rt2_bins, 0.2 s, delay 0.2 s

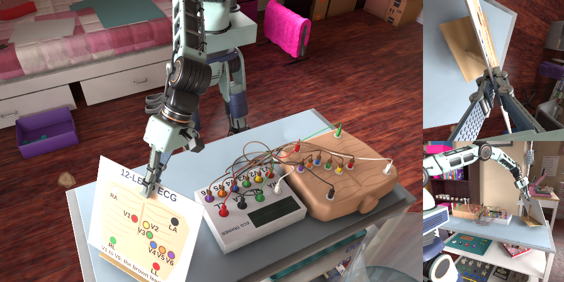R 661 -467 249, 15 -48 -86, 49 -72 49, 2. Base. Camera 1157 -542 860, -65 31 -69, 43 90 0

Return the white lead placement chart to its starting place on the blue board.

0 116 135 129 128 126 100 255 128 128 128
